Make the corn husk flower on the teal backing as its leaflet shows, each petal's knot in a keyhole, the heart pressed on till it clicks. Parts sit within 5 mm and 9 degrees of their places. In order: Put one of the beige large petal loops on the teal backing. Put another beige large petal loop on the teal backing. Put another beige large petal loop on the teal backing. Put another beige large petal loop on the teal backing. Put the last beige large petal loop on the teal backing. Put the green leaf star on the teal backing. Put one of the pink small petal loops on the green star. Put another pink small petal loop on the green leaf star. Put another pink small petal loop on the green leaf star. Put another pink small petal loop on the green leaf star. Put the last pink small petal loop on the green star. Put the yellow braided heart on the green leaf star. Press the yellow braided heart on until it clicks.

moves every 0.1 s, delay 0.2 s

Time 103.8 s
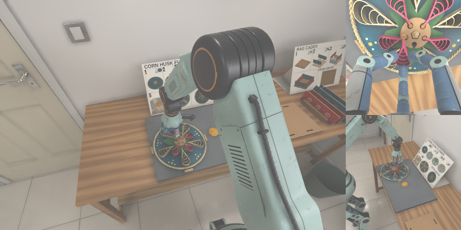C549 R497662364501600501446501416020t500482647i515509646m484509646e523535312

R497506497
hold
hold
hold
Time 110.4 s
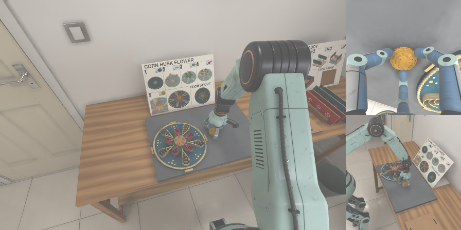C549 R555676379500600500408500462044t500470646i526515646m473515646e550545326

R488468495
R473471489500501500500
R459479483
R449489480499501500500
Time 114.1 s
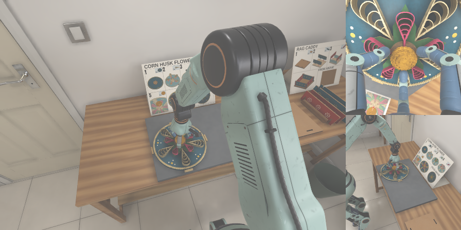C549 R509667360500600500407500464054t500465647i530517647m470518646e527534312

R500497500t500503500i498499499m501499500
R500498500t500504498i492496497m506496498
R500500500t500507498i490494496m509495497
R500503500t500509498i489494497m511494497
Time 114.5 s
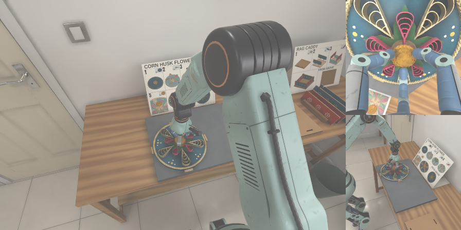C549 R509665360500600500407500464036t500475647i523513647m477513646e528533311

R500505500t500500501i500500501m500500501
R500508500t500498501i498500500m502499500
R501511500t500502499i494497498m506497498
R501512500t500505498i490495496m509495496
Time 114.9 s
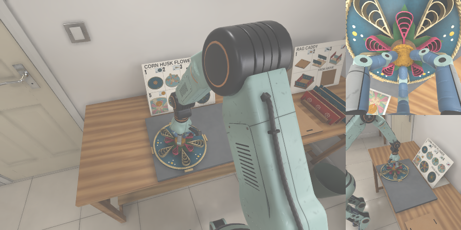C549 R508664360499600500407500464027t500480645i520510645m480511645e528533312

R501512500i490495497m509495497
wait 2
R501511500t500504499i492496498m508496498
R501509500t500496500i499501500m500501500
R501504500t500488502i508506502m492505502
R501496500t500489502i507505502
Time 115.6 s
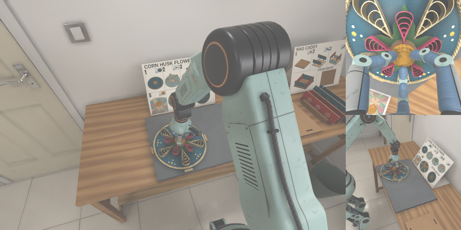C549 R508665360499600500407499464028t500479645i520511645m480511645e527533312

R500477500t500481501i520512502m480512502
R501459499t500480501i520512501m479512501
R506450491t500483500i516509500m484509500
R511449483i508505500
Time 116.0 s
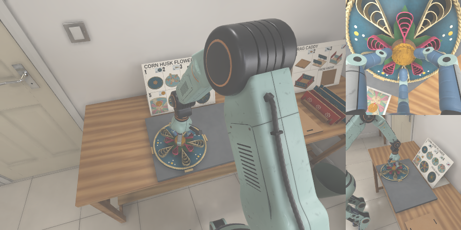C549 R509661360500600500407500464049t500467647i528516646m472516646e529530309

R517447473m498501500
R523449464
R525460461
R523473463
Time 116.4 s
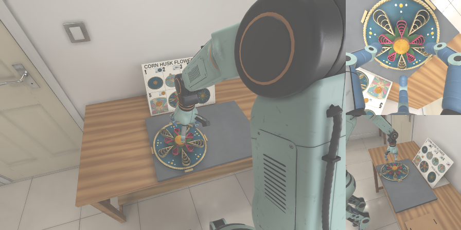C549 R513638353499600501407500464084t500450647i543525647m457525647e535517292

R516487474
R509496486
R504500494
hold
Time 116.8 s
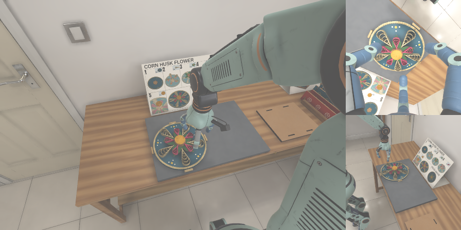C549 R522625338499600501407500464084t500450647i543525647m457525647e543508274

hold
hold
hold
hold
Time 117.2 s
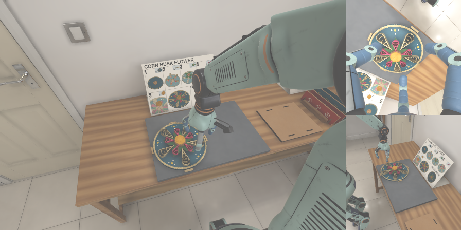C549 R524625336500600500407500464084t500450647i543525647m457525647e543507272

hold
hold
hold
hold
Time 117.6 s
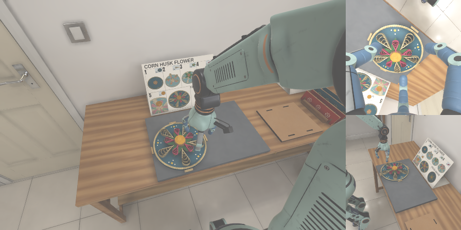C549 R524625336500600500407500464084t500450647i543525647m457525647e543507272

hold
hold
hold
hold
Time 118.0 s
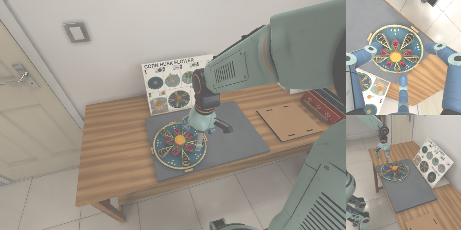C549 R524625337500600500407500464084t500450647i543525647m457525647e543507272

done
